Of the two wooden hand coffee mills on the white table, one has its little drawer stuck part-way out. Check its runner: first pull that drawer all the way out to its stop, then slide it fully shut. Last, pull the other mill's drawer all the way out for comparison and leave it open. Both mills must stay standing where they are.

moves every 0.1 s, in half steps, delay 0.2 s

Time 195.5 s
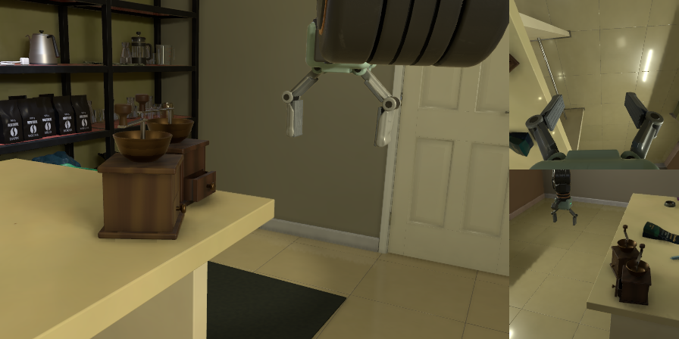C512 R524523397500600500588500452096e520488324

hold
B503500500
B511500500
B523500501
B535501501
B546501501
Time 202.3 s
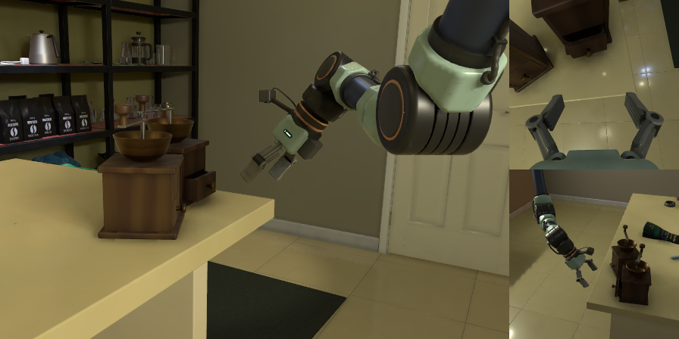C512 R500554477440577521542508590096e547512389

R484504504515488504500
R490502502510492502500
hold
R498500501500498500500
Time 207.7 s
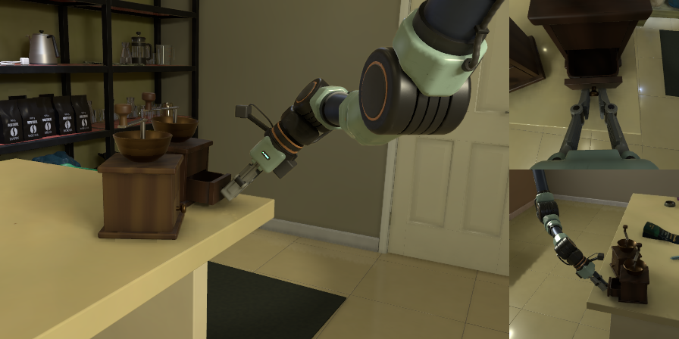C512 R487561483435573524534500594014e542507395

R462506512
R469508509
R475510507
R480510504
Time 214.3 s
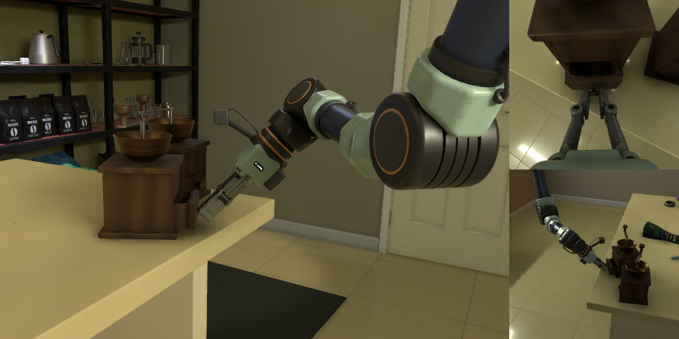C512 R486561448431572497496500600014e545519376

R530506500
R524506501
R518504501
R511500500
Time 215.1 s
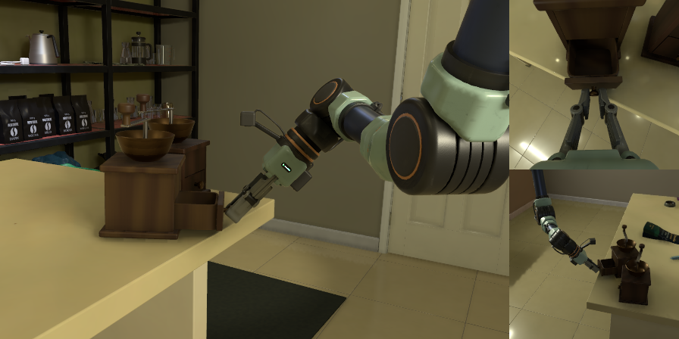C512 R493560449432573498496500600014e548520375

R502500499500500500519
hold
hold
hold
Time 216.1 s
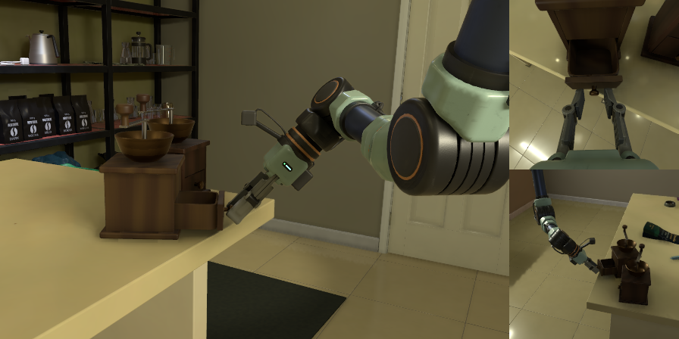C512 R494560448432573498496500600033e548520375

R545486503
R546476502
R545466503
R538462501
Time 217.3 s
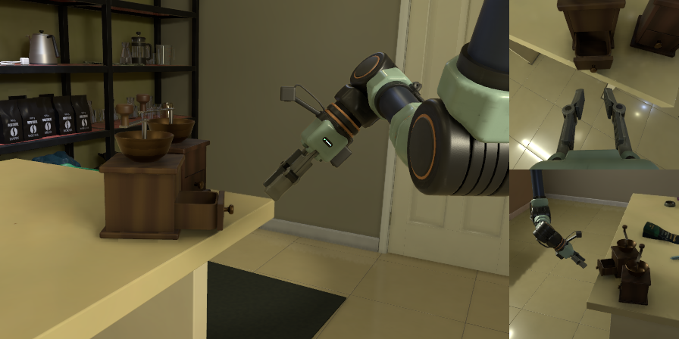C512 R509550449432573498496500600033e553520375

hold
hold
hold
hold
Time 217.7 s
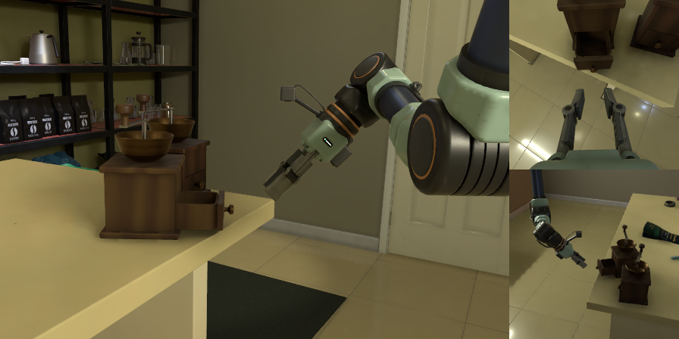C512 R509550449432573498496500600033e553520375

hold
hold
hold
hold
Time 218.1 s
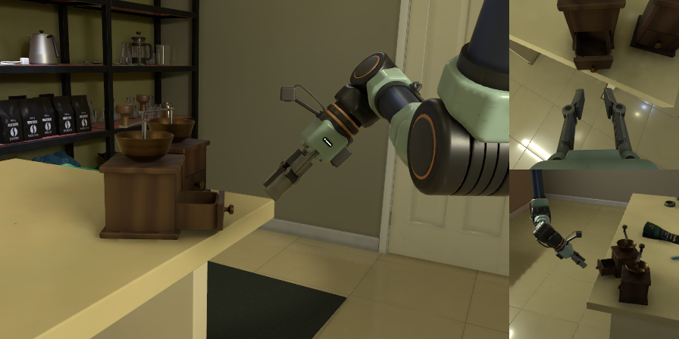C512 R509550449432573498496500600033e553520375

done
